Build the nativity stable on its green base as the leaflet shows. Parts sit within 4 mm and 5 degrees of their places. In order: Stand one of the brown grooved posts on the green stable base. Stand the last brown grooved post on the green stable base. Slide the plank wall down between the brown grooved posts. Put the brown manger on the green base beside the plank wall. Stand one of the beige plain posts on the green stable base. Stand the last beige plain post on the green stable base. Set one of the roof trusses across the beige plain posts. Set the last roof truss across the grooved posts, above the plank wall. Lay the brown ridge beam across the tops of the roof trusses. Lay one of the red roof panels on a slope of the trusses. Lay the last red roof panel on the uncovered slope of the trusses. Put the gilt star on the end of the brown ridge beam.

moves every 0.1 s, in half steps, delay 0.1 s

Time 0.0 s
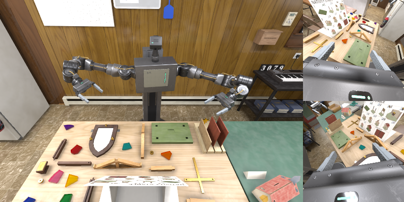C538 R413635433579547460453505412110e353619527 L597648422413539470467500594110e660645502

hold
B500500502
B500500507
B500500515
B500500523
L504500502 B500500531
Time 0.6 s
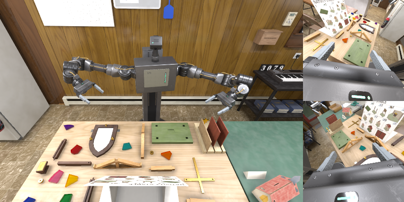C538 R417635429580547463456505410110e354619521 L601648426414539466464500593110e662645508

B500500537
R502500500 B500500544
B500500550
R502500498 B500500557
B500500563
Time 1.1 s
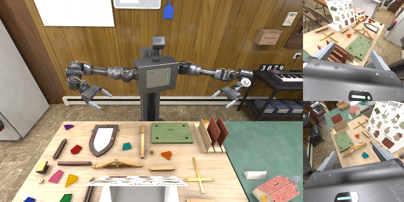C538 R438635416585547477472505404110e361619496 L621648443421539453449500586110e667645534

B500500568
R502498500 L502500502 B500500572
L501500502 B500500576
B500500580
B500500583
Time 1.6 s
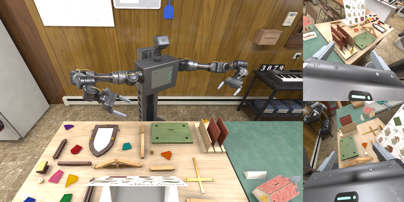C538 R476635402588547500498505400110e380619459 L645648477436539434428500570110e666645577

B500500586
R502500501 B500500586
B500500588
B500500589
B500500587
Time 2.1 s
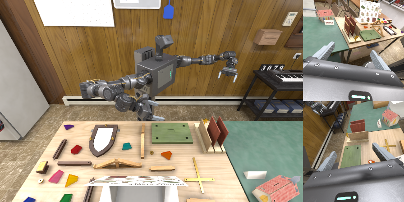C538 R524635400584547528529505404110e415620424 L662648523460539417410500544110e650645624

B500500587
R499500501 B500500585
B500500583
B500500581
B500500576
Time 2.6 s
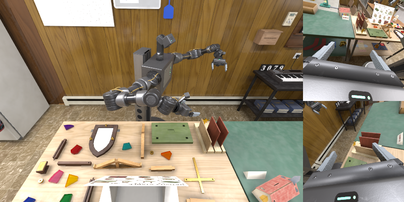C538 R565635411573547550554505416110e449620405 L663648567484539409402500517110e627645657

B500500573
B500500567
B500500562
R497500499 B500500557
B500500551
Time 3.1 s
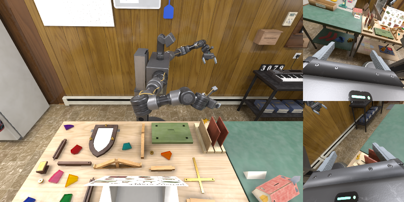C538 R598635429559547566573505432110e488620395 L655648604507539408400500493110e596645684

L499500498 B500500544
B500500537
B500500529
L502498498 B500500523
R498500498 B500500515
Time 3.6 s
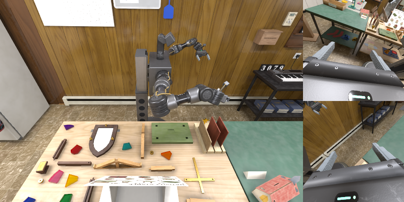C538 R614635443549547574582505443110e512619394 L646648624520539410402500479110e575645696

R497500496 L502500498 B500500507
B496500502
R500498498 L500500498 B485500500
B471500500
B458500500
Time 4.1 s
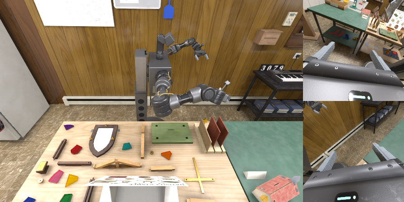C538 R611636444547547575583505444110e511619394 L640649627521539411403500477110e566645697

B447500500
B440500501
B437500501
B436500501
B438500501
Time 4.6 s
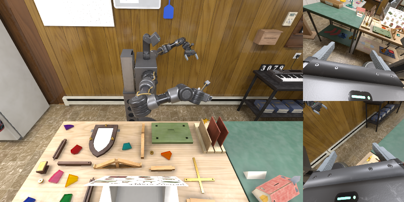C538 R580635443547547575583505445110e480619393 L608648626522539411403500477110e535645696

B444500501
B453500501
B465500501
B477500500
hold
